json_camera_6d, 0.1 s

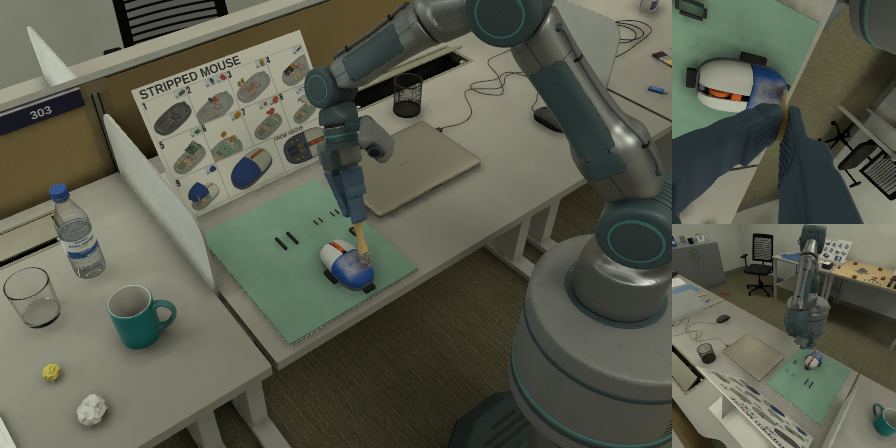R 40 -16 1251, 19 96 22, 57 7 -82, 4. Base. Camera 981, -3 -73 -69
{"arm": {"position": [0.040, -0.016, 1.251], "rotation": [0.797, -0.283, 0.533, 0.571, 0.069, -0.818], "gripper": 0.004}, "base": [0.000, 0.000, 0.000]}

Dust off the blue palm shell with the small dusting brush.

{"arm": {"position": [0.029, -0.027, 1.260], "rotation": [0.798, -0.283, 0.532, 0.573, 0.084, -0.815], "gripper": 0.000}, "base": [0.000, 0.000, 0.000]}
